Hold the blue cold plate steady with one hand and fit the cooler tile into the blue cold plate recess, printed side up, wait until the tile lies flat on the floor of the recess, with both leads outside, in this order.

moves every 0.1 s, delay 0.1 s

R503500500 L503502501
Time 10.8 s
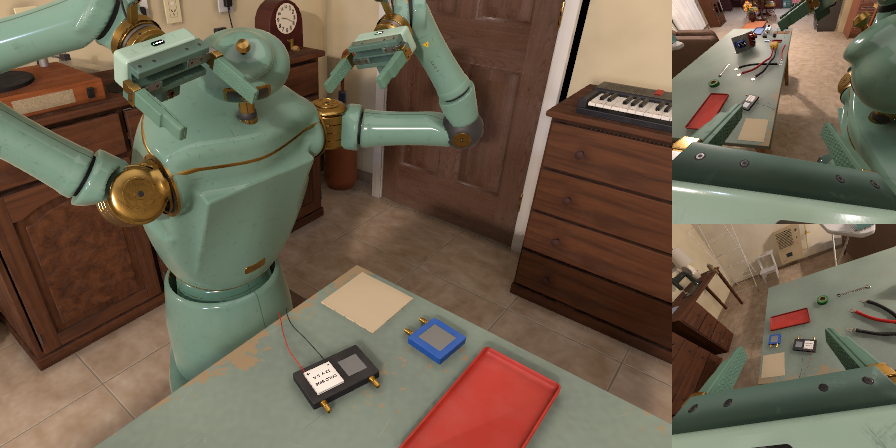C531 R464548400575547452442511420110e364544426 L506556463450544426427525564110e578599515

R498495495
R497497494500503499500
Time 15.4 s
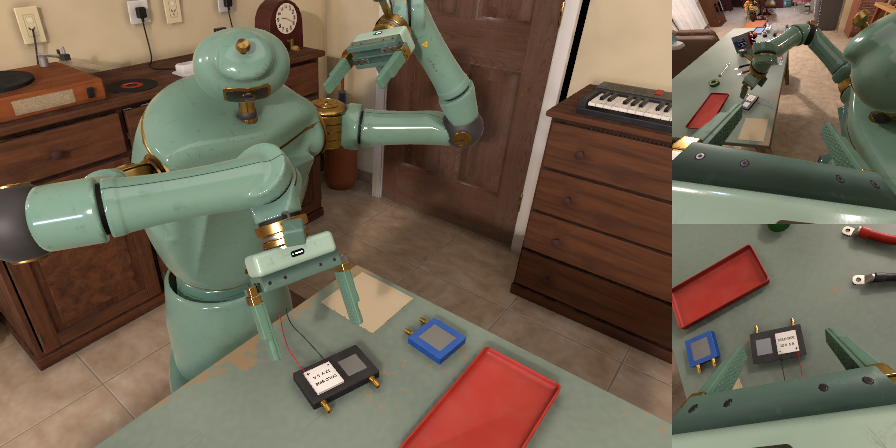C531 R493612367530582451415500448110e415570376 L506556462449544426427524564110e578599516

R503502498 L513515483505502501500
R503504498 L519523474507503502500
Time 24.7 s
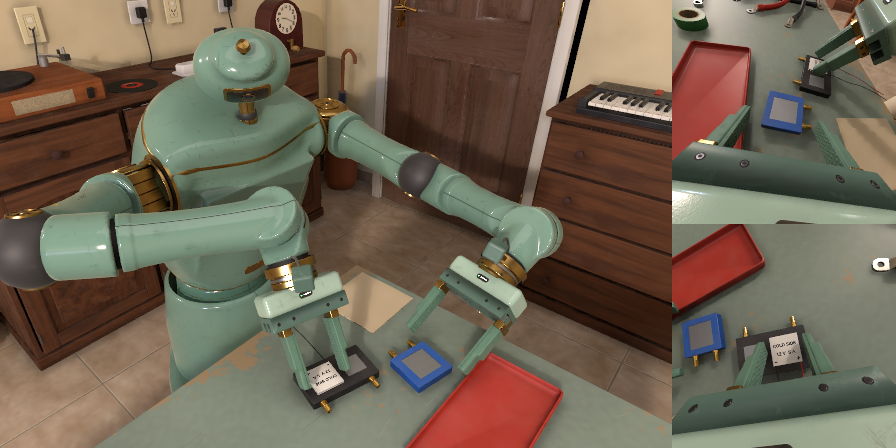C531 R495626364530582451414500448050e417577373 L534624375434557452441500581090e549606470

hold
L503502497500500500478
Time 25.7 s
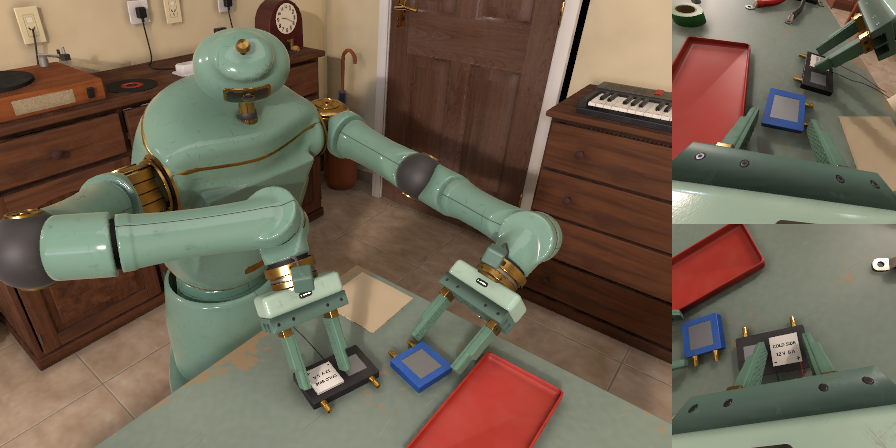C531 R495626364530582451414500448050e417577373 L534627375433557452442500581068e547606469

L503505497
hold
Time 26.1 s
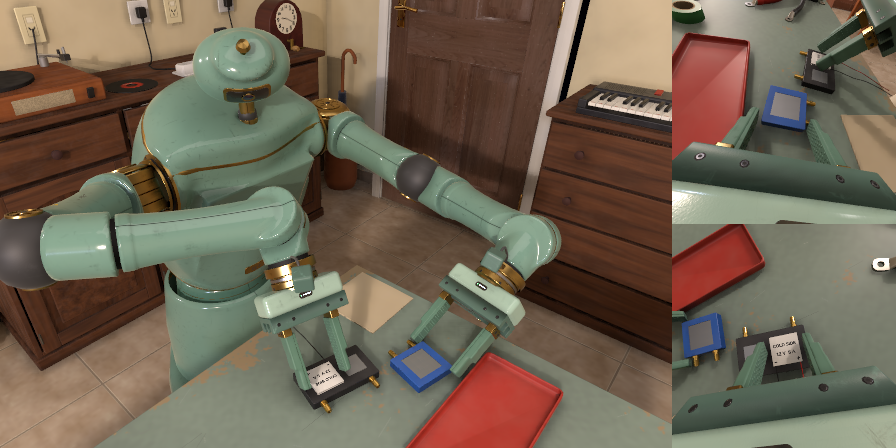C531 R495626364530582451414500448050e417577373 L534628375433557452442500581068e547606469

hold
hold
L504501497
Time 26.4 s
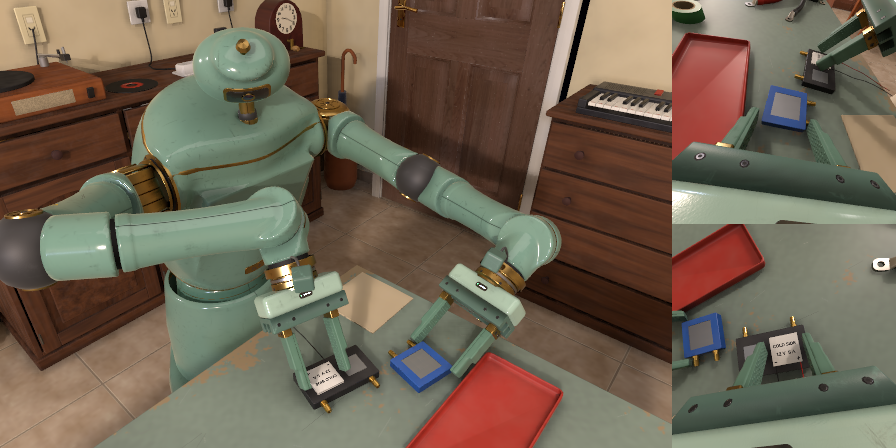C531 R495626364530582451414500448050e417577373 L534628375433557452442500581068e547606469

R502502499500500500495 L504501497500501500495
L503501497
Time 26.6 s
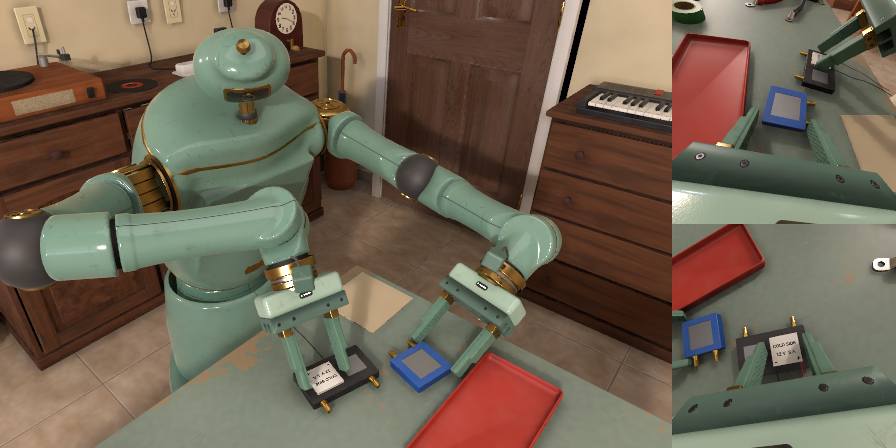C531 R495626364530582451414500448045e417577373 L534627375433557452442500582066e547606468

R502502499500500501495
L504502497501500500495
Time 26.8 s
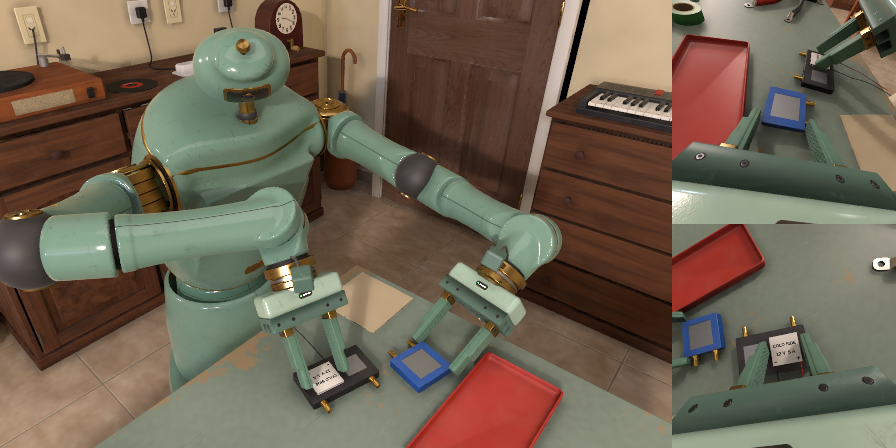C531 R495626364530582451414500448040e417577373 L534627375433557453442500582063e546606468

R503501499500500500495
L504503496500500500495
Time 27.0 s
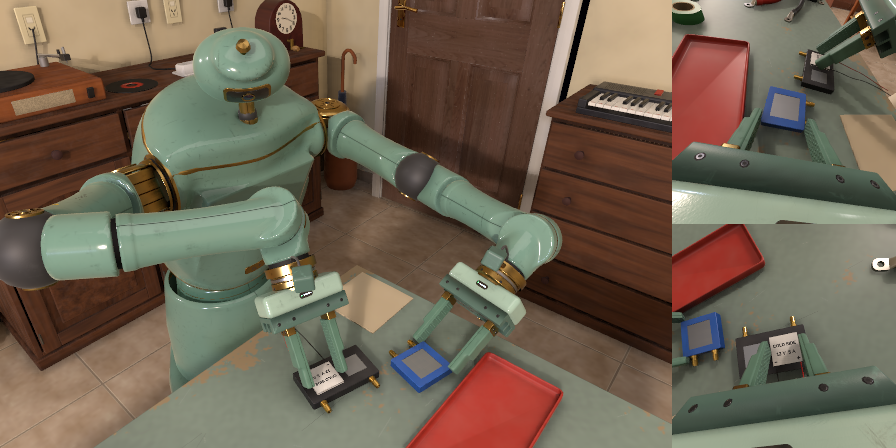C531 R495626364530582451414500448039e417577373 L534627375433558453442500582060e546605468

hold
hold
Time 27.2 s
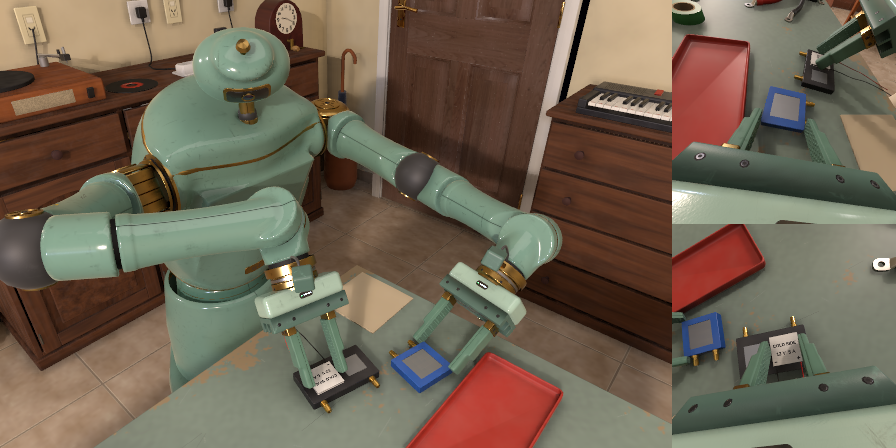C531 R495626364530582451414500448039e417577373 L534627375433557452442500582059e546605468

hold
R502500499
R502498499
R504493499 L503504497
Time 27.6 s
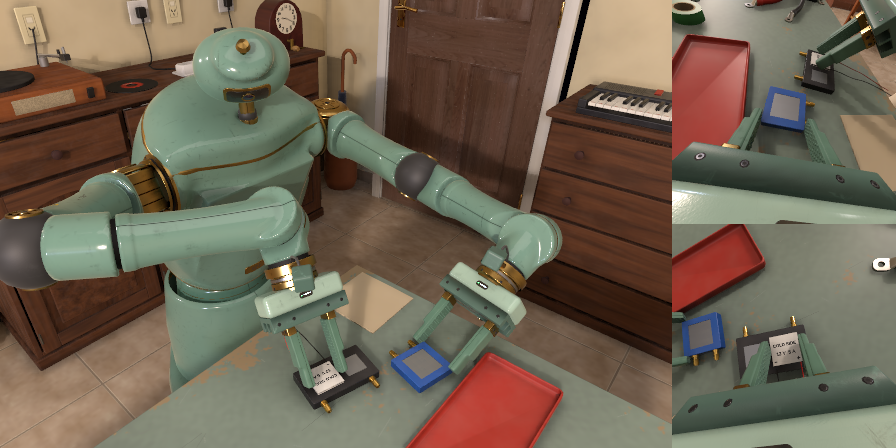C531 R495626364530582451414500448039e417577373 L534627375433557452442500582059e546605468

R509488499501500501500
R522486502501499502500
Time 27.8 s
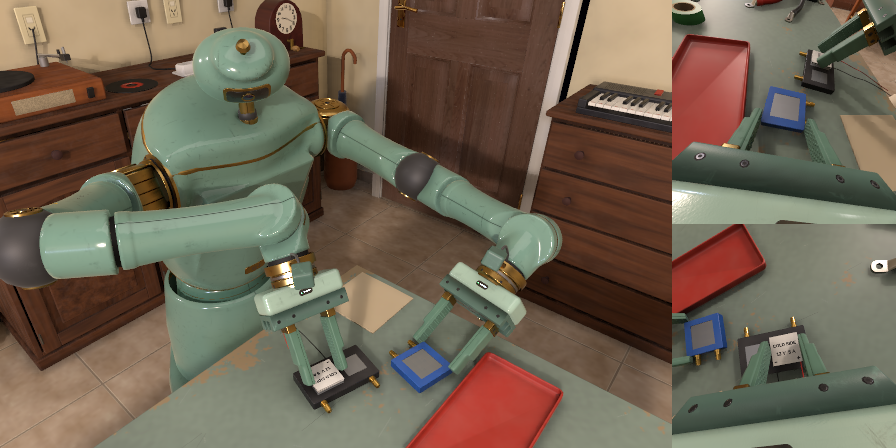C531 R496623364530582451415500448039e418576374 L534627375433557452442500582059e547606468

R534488504501498503500
R541494506502498503500
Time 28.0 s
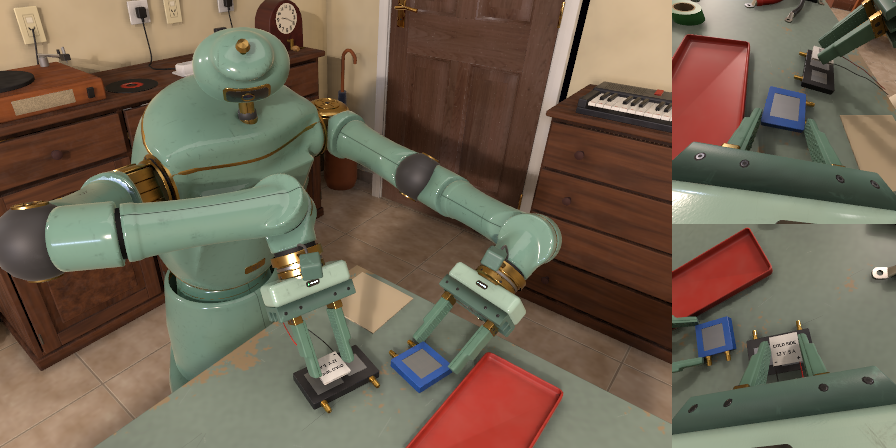C531 R501620365529583452415499447039e425574375 L534627375433557452442500581059e547606468

R543500506502498502500
R545504506502497502500
